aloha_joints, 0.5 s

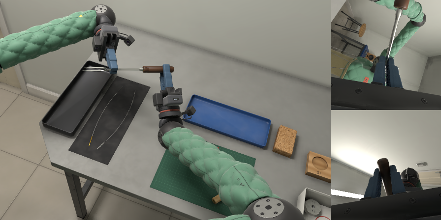R joints -52 116 23 109 110 65 89, 835 -467 251, 82 29 49, 38 36 -85, 18. L joints 86 -8 -78 42 -17 106 14, 771 -322 284, -91 -41 -11, -2 -22 98, 5. Torso joints 561. Camera 55 -527 1018, 63 3 -78, 16 -98 9
[1.499, -0.148, -1.366, 0.739, -0.303, 1.854, 0.244, 0.04, -0.900, 2.030, 0.398, 1.905, 1.920, 1.143, 1.557, 0.17, 0.561]

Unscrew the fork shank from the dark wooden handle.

[1.289, -0.116, -1.207, 0.852, -0.044, 1.674, 0.350, 0.22, -0.904, 2.032, 0.400, 1.905, 1.918, 1.148, 1.558, 0.00, 0.562]
